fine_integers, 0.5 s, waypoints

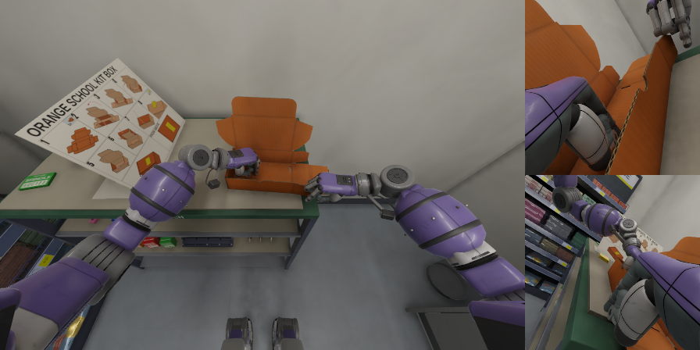R 396 -142 915, 7 52 -85, 15 84 52, 0, tips 21 44 80, 18 48 125, 6 43 75, -10 40 66. L 508 29 903, 17 -28 -95, -47 82 -32, 0, tips 22 -44 81, 18 -47 124, 6 -44 75, -10 -40 66. Base. Head 0 52. Camera 121 0 1385, 62 0 -79, 0 -100 0
39552,-14204,91452,2615,29843,8488,0,2061,4424,8011,1751,4802,12464,635,4334,7467,-1014,4009,6629,50829,2875,90280,-7784,29117,-4802,0,2155,-4405,8064,1756,-4698,12395,569,-4370,7457,-1006,-3995,6595,0,0,0,7,9070

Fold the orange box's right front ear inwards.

46985,-12707,91836,3228,31496,7254,0,2056,4435,7999,1714,4861,12479,662,4366,7510,-963,4036,6660,50891,3081,89371,-7825,29174,-4594,0,2158,-4443,8139,1698,-4802,12490,568,-4371,7451,-1008,-3996,6587,0,-69,-1,33,9046
